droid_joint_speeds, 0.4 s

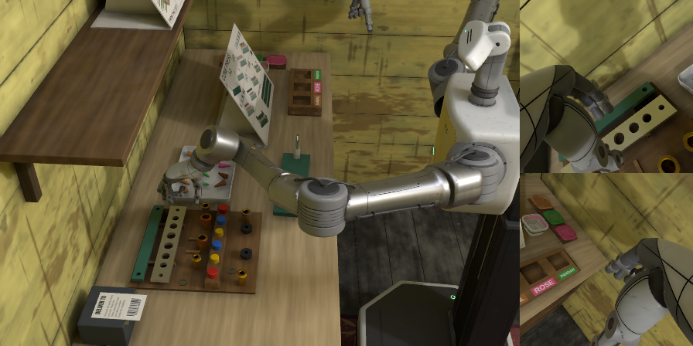R joints 72 134 -58 111 -93 86 -115, 347 -610 332, 0 0 -100, 42 -91 0, 104, tips 9 -10 133, 25 112 135, 7 113 135, -11 113 131. L joints 85 49 -81 87 62 -62 64, 807 167 141, 0 0 -100, -100 2 0, 51, tips 13 -17 134, 26 -84 135, 7 -85 136, -11 -44 71. Torso joints 639. Base. Camera 447 1370 1189, 10 -78 -61, -99 -12 0

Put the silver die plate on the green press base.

[0.00, 0.00, 0.00, 0.00, 0.00, 0.00, 0.00, 0.00, 0.000, 0.000, 0.000, 0.000, 0.000, 0.000, 0.000, 0.000, 0.000, 0.000, 0.000, 0.000, -0.15, -0.08, -0.08, -0.39, -0.05, 0.24, -0.08, 0.51, 0.000, 0.000, 0.000, 0.000, 0.000, 0.000, 0.000, 0.000, 0.000, 0.000, 0.000, 0.000, 0.000, 0.000, 0.000, 0.000]
